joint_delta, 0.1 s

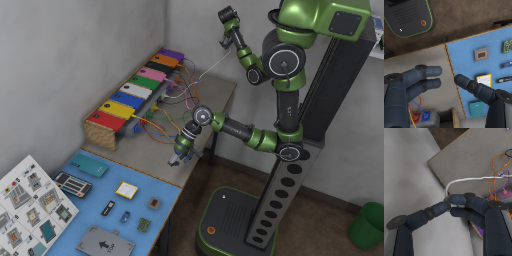R joints 29 8 122 -49 -110 -115, 398 -502 281, 8 -14 -99, 45 89 -9, 3, tips 0 -10 129, 12 10 131, -12 10 130. L joints 12 -26 133 -33 -81 -123, 328 331 162, 8 1 -100, 34 94 3, 18, tips 0 18 129, 12 -17 131, -12 -17 131. Torso joints 788. Base. Camera 76 1048 1063, 22 -70 -68, -92 -37 9

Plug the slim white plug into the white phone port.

R500498514496501491497t500519484i500484490m500484490 L500500500500500500499t500500500i500501500m500500500 B500500500
